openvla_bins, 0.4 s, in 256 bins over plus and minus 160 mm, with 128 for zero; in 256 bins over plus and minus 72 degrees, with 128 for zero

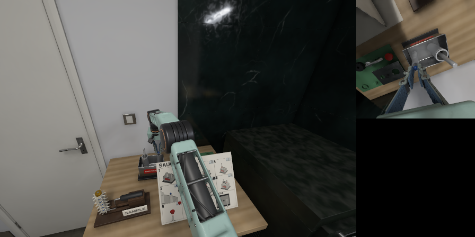R -132 215 885, 0 82 57, -100 2 -3, 13. Base. Camera 754, 0 -90 -43

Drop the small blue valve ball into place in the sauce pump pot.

127 136 132 128 128 128 18 128 128 128
